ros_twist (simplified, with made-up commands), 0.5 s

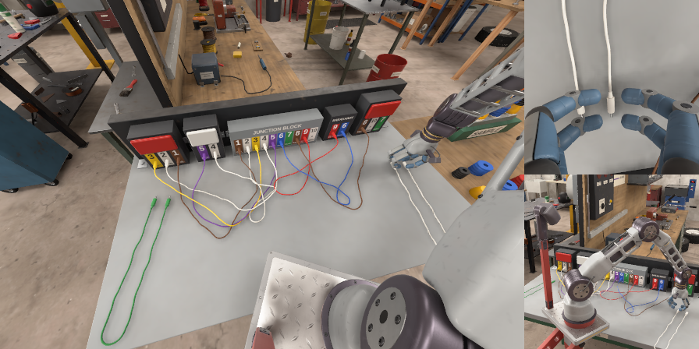R 818 -202 38, 1 1 -100, -28 96 1, 23, tips 18 -20 131, 18 19 130, -18 20 130, -18 -20 131. Base. Head 16 55. Camera 242 210 594, 55 16 -82, 28 -96 0

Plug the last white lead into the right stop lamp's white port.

twist: {linear: {x: -0.016, y: -0.003, z: -0.061}, angular: {x: 0.00, y: 0.00, z: 0.01}}
gripper: {position: 0.023}
thumb: {thumb_x: 0.000, thumb_y: 0.000, thumb_z: 0.000}
index: {index_x: 0.000, index_y: 0.000, index_z: 0.000}
middle: {middle_x: 0.000, middle_y: 0.000, middle_z: 0.000}
ring: {ring_x: 0.000, ring_y: 0.000, ring_z: 0.000}
cmd_vel: {linear: {x: 0.000, y: 0.000}, angular: {z: 0.000}}
head: {pan: 0.00, tilt: 0.00}
